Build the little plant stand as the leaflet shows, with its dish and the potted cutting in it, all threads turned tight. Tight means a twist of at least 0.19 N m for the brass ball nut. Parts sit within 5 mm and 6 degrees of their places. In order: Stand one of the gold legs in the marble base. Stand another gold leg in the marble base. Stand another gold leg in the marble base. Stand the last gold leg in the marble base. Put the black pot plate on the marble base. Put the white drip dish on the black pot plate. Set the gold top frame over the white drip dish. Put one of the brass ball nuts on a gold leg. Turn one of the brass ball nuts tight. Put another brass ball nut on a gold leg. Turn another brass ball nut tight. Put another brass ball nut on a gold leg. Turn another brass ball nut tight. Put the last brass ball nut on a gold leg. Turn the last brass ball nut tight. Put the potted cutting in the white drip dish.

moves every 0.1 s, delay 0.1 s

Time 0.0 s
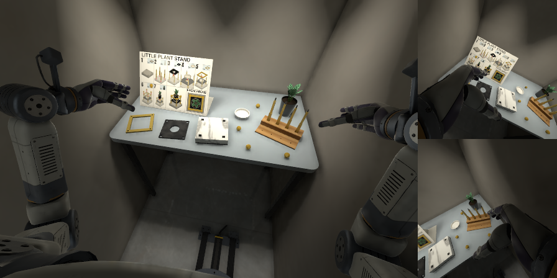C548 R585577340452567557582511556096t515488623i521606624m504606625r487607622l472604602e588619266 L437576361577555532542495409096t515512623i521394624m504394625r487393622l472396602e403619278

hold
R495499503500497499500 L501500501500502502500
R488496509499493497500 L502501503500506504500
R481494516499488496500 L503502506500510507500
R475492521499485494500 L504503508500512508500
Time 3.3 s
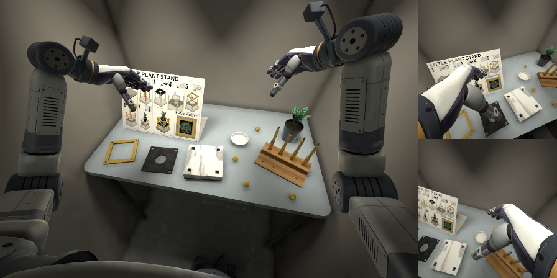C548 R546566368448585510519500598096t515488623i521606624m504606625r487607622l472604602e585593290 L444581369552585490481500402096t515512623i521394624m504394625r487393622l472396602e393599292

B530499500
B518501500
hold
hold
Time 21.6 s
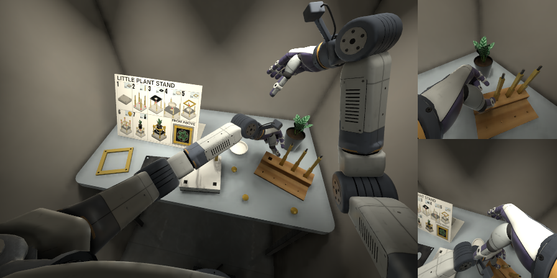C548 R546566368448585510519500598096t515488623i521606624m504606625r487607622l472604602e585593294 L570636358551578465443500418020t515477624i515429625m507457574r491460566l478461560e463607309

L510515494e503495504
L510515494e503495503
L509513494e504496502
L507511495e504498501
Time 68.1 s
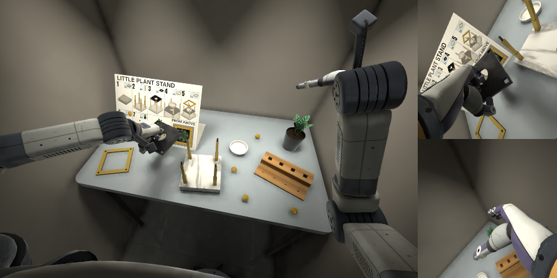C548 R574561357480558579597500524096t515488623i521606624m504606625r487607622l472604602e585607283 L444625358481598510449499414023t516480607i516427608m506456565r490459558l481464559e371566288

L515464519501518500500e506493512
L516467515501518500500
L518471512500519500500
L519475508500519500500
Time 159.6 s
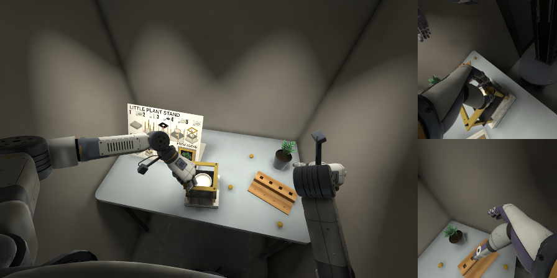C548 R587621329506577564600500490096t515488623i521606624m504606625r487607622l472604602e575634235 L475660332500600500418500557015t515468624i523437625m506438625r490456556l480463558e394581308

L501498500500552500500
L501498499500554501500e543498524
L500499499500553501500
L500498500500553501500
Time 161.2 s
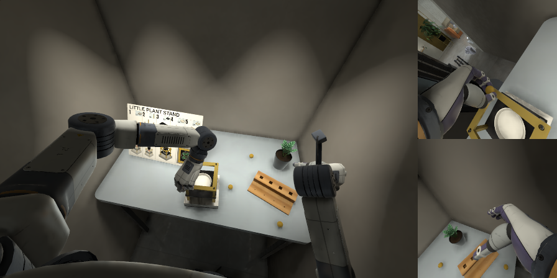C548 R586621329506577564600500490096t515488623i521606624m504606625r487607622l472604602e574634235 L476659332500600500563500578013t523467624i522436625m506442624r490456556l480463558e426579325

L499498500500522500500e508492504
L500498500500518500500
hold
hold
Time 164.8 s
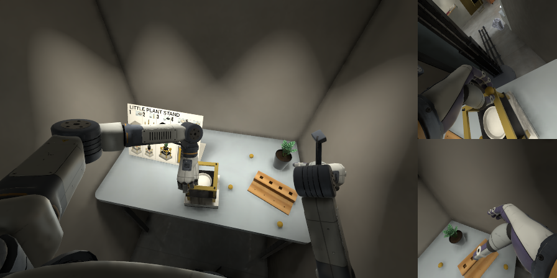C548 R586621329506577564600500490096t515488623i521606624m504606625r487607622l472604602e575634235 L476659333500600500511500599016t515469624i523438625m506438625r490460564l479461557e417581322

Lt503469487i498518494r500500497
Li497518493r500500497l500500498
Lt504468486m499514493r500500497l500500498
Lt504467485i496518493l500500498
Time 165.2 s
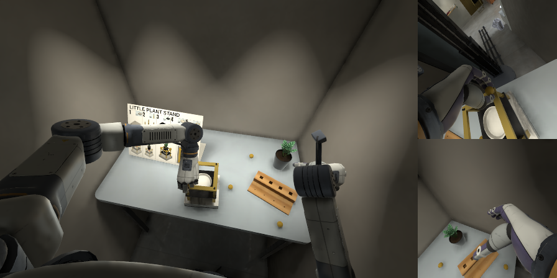C548 R586621329506577564600500490096t515488623i521606624m504606625r487607622l472604602e575634235 L476659333500600500511500599016t515469624i524438625m506439625r491460560l479461554e417581322

Lt504466485m499515493r500499497l500499498
Lt504466484i497519492
hold
Lr499499499l500499499
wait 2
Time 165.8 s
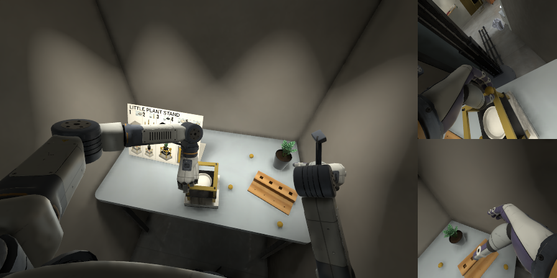C548 R586621329506577564600500490096t515488623i521606624m504606625r487607622l472604602e575634235 L476659333500600500511500599016t515469624i524438625m505439625r490459557l478459551e417581322

Lr500498499l500499500
L501498500
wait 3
Lt504467485i497520492l501502504
hold
Ll502502504
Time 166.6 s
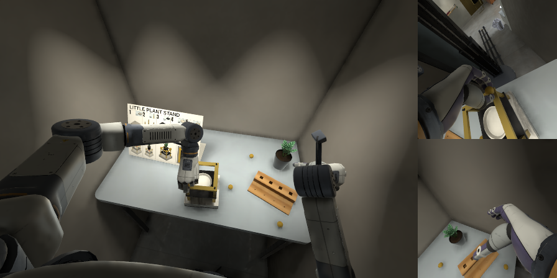C548 R586621329506577564600500490096t515488623i521606624m504606625r487607622l472604602e575634235 L476659333500600500511500599015t515469624i524438625m505439625r490457556l478459553e417581322

Ll502502503
hold
Li496518493l502502503
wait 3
L500499499500507500500
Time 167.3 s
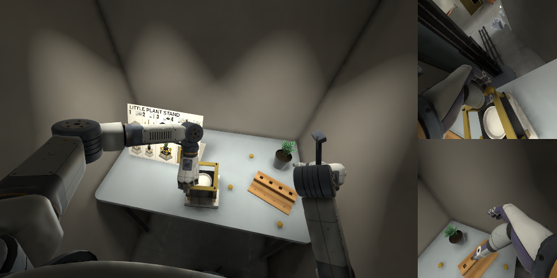C548 R586621329506577564600500490096t515488623i521606624m504606625r487607622l472604602e575634235 L476659333500600500511500599015t515468624i525438625m505439625r490457556l481463558e417581322

L500499499500516500500
L501499499500528500500e517494508
L501498500500538500500
L501498500500543500500
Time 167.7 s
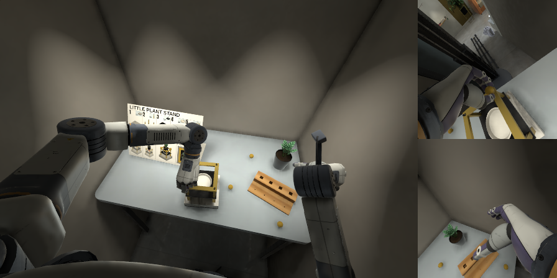C548 R587621329506577564600500490096t515488623i521606624m504606625r487607622l472604602e575634235 L476659332500600500532500595015t518469624i525438625m505440624r490457556l481463558e421580323

L500498500500542501500
L500498500501533501500
L499498500501523500500
L499498501500512500500l500502503
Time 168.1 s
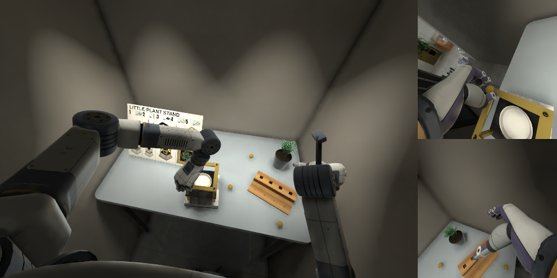C548 R586621329506577564600500490096t515488623i521606624m504606625r487607622l472604602e574634236 L476659332500600500579500562011t526466623i525436626m505443624r490457556l481463558e428578326

Lt491471486
Lt490472487m501508495l501502503
hold
Lt493479492i497516495m501506497
Lt497493498i499505499m500502499l500500499
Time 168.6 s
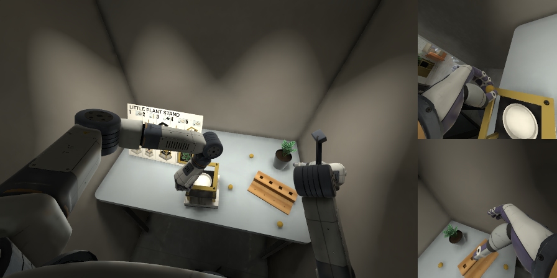C548 R586621329506576564600500490096t515488623i521606624m504606625r487607622l472604602e574634236 L476659332500600500585500553010t528465623i525436626m505444623r490457556l481466562e429578327

Lt500501500i500499500m500499500
Lt499503500i500497500m499497500
Lt499505500i500496499m500495500l500499500
Lt492512501i499492499m500487501r500502504
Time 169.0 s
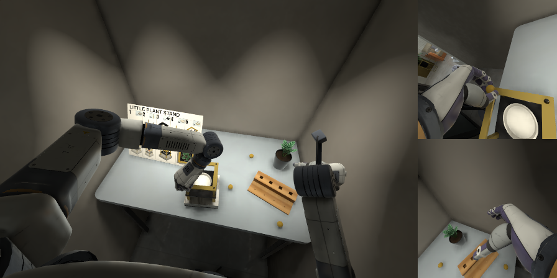C548 R586621329506576564600500490096t515488623i521606624m504606625r487607622l472604602e574634236 L476659333500600500585500553014t529467623i526433627m504442624r490457556l480466561e429578327

Lt490511501i498494499m501485501r500501503l500499500
L500500500t490507501i498498500m502487501r500502507l500498500
L500500499500500500500t494502501i499501500m502496501r500501504l500497498
Lt496500500m501501500r500500504
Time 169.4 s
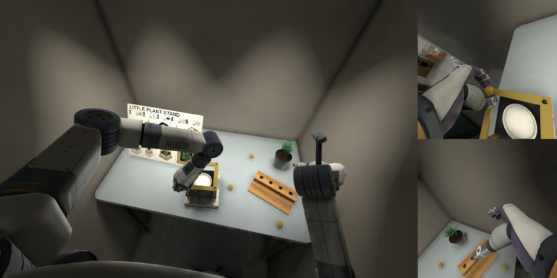C548 R586621329506577564600500490096t515488623i521606624m504606625r487607622l472604602e575634236 L476659333500600500585500553036t519478624i524427625m505426625r490458560l479464561e429577327

Lt498500500m500503500r500500502l500498499
L500500500r500500502
Lm500501500r500500502l500499500
Lr500500502
L500499500r500501501
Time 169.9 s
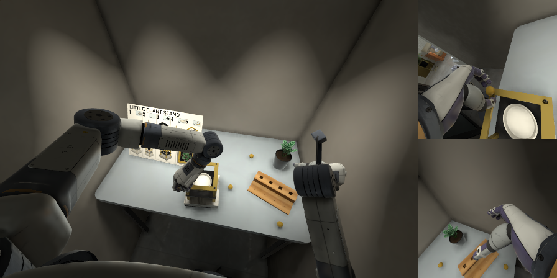C548 R586621329506577564600500490096t515488623i521606624m504606625r487607622l472604602e575634236 L476659333500600500585500553035t516478624i524428626m506428625r490459565l479461560e429577327

Lr500501501
hold
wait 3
L500501500
hold
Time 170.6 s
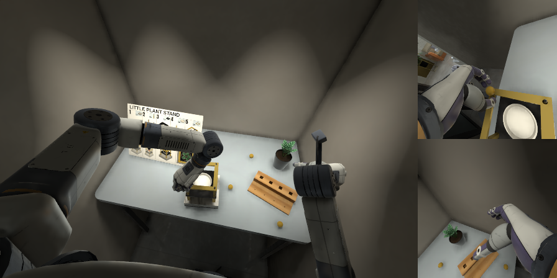C548 R586621329506577564600500490096t515488623i521606624m504606625r487607622l472604602e575634236 L476658333500600500585500553035t516478624i524428626m506428625r490460566l479461560e429577327

hold
hold
L500489500t499503500i500497500m500497500e498491502
L500478501500499500500e495486503
L502476502501494500500i500498500e494488502
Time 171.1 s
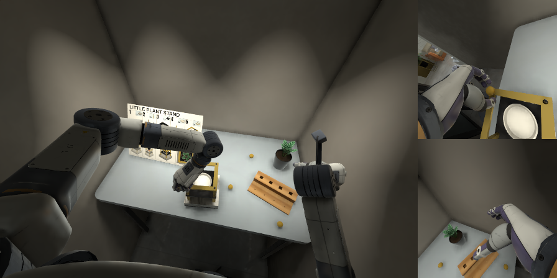C548 R586621329506577564600500490096t515488623i521606624m504606625r487607622l472604602e575634235 L476657332500600500585500553036t515479624i524427626m506427625r490460566l479461560e429576327

L505481502502488499500t500501500e495493501
L510483503503483498500e497494501
L514484505504481497500
L517484508504481497500
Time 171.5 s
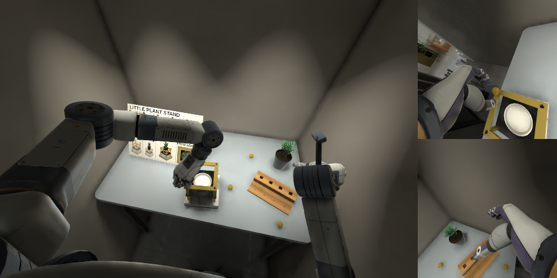C548 R587621329506577564600500490096t515488623i521606624m504606625r487607622l472604602e575634236 L479647334502600504573496568041t515481624i524425626m506425625r490460566l479461560e427572328

L519484508504481497500
L520485508504482496500
L522486509504482495500
L523486509503482494500
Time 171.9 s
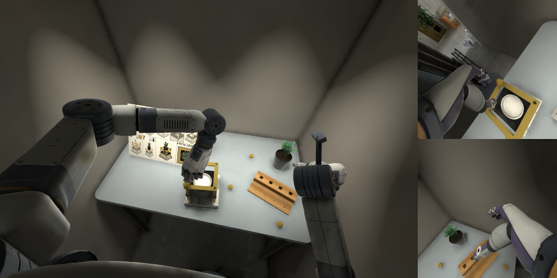C548 R586621329506577564600500490096t515488623i521606624m504606625r487607622l472604602e574634235 L486641337504599510554489583041t515481624i524425626m506425625r490460566l479461560e427571328

L522487509503482494500
L522488509503482494500
L522488510502481494500e502496501
L522489509502482493500e501496501
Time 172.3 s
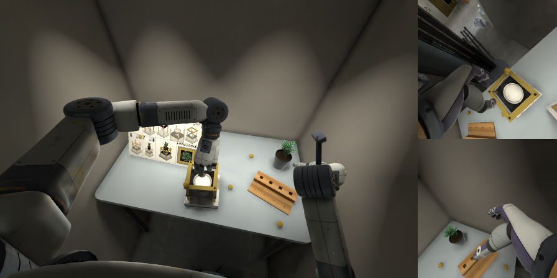C548 R586621329506577564600500490096t515488623i521606624m504606625r487607622l472604602e575634236 L496636341509598516529482594041t515481624i524425626m506425625r490460566l479461560e429570329

L523489510502482493500
L522491509501482493500
L522491509501482492500
L521492509501482492500
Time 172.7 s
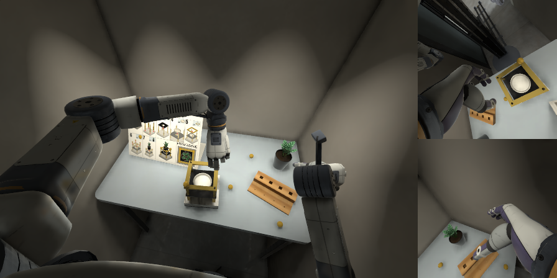C548 R586621329506577564600500490096t515488623i521606624m504606625r487607622l472604602e574634235 L507631346513597522497478598041t515481624i524425626m506425625r490460566l479461560e430570329

L520493509500482492500
L520494508499482492500
L521494508499483492500
L520495508499483492500e499502499
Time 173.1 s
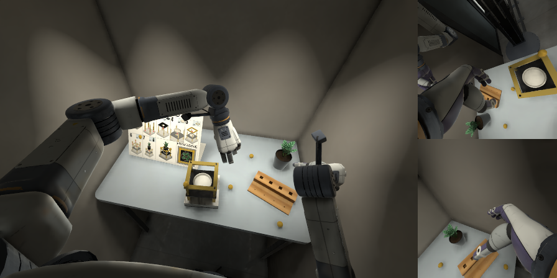C548 R586621329506577564600500490096t515488623i521606624m504606625r487607622l472604602e575634236 L515628350517595525472480594041t515481624i524425626m506425625r490460566l479461560e430572329

L519496508499482492500
L518497507499482492500
L517497507498483492500
L516497507498483492500
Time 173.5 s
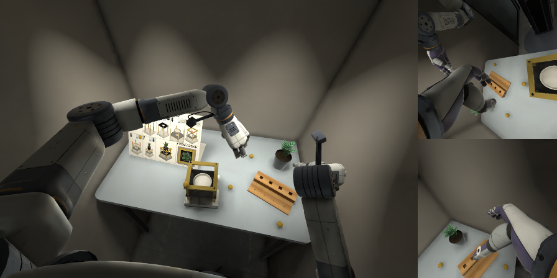C548 R586621329506576564600500490096t515488623i521606624m504606625r487607622l472604602e574634235 L524626353521593529444487582041t515481624i524425626m506425625r490460566l479461560e430574328

L516499507497482492500
L516501505497482492500
L515501505497483492500e497505498
L513501505496483493500
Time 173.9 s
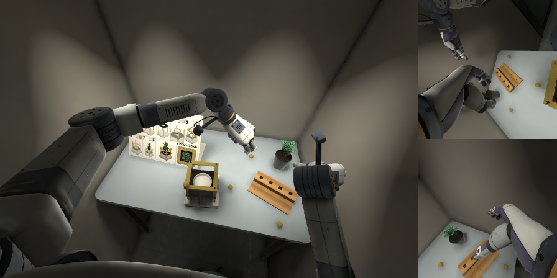C548 R586621329506577564600500490096t515488623i521606624m504606625r487607622l472604602e575634235 L530626356523592530426497567041t515481624i524425626m506425625r490460566l479461560e430577327

L512502505496483493500
L512504504496483493500
L511505504495482493500
L510506504495482493500
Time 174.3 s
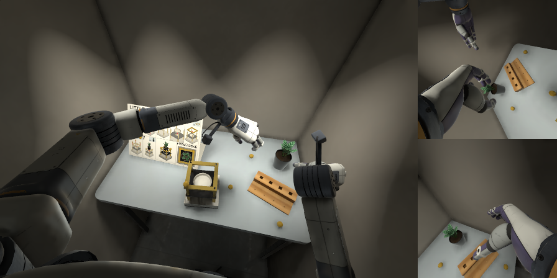C548 R586621329506577564600500490096t515488623i521606624m504606625r487607622l472604602e575634235 L536627358525592531412509546041t515481624i524425626m506425625r490460566l479461560e429579326

L509507503495482494500
L507508502495483494500
L507509502494482494500
L505511502494482495500
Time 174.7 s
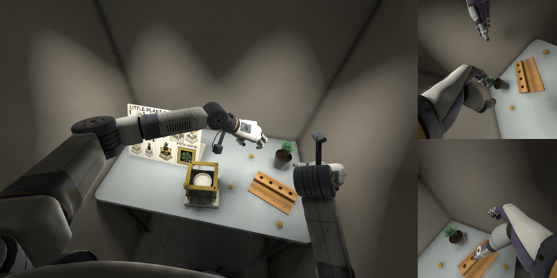C548 R586621329506577564600500490096t515488623i521606624m504606625r487607622l472604602e574634235 L540630360525592530404521517041t515481624i524425626m506425625r490460566l479461560e428583324

L505511501494482495500
L503513500494482496500
L502514500493482496500
L501515499493482496500
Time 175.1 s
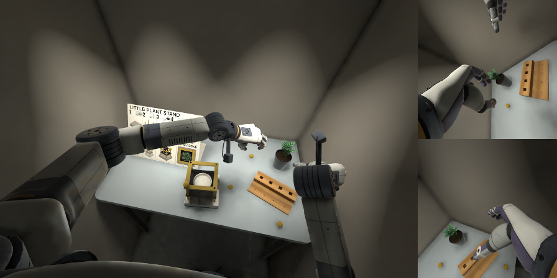C548 R586621329506577564600500490096t515488623i521606624m504606625r487607622l472604602e575634235 L542634360524593528404527492041t515481624i524425626m506425625r490460566l479461560e429589322

L500516498493482497500
L498518498494481498500
L497520498494481499500
L496522497493482499500
